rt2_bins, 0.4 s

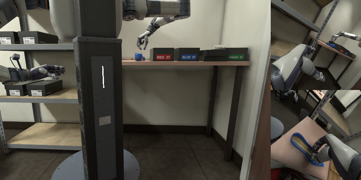R 373 -506 921, 1 1 -100, 50 86 2, 14, tips 15 32 125, 24 62 126, 6 61 125, -10 40 66, -22 39 59. L 237 122 764, -30 -93 -23, -87 36 -34, 96, tips 15 12 123, 21 -106 124, 4 -106 125, -13 -107 122, -28 -104 102. Base. Camera -727 171 854, 85 -47 -21, -49 -87 0

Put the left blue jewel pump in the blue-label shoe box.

0 144 151 113 126 129 121 219 128 128 128 128 128 128 128 128 128 128 128 128 128 128 128 128 128 128 128 128 128 0 128 128 128 128 128 128 128 128 128 128 128 128 128 128 128 128 128 128
